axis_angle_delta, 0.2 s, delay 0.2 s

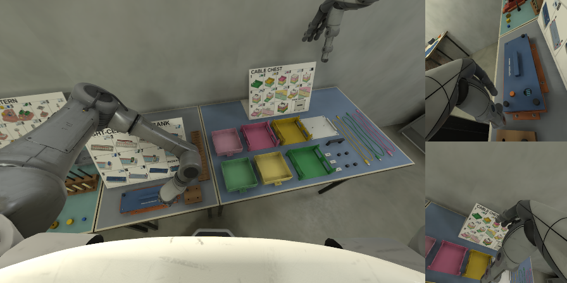R 630 -294 554, 0 0 -100, 100 0 0, 104, tips 9 -10 133, 25 112 135, 6 113 135, -11 113 131. L 326 178 69, 0 0 -100, 60 -80 0, 7, tips 17 -34 122, 18 -68 124, 7 -47 80, -11 -43 71. Base. Camera 128 0 784, 57 1 -82, 1 -100 0

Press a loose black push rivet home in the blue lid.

right position: 0.0 0.0 0.0; thumb: 0.0 0.0 0.0; middle: 0.0 0.0 0.0
left position: 0.0 0.0 -0.4; rotation: -0.65 -0.72 -0.24 0.1; gripper: 0.0; thumb: 0.1 -0.5 0.0; index: 0.1 0.5 0.0; middle: 0.0 0.0 0.0; ring: 0.0 0.0 0.0
base: 0.0 0.0 0.0
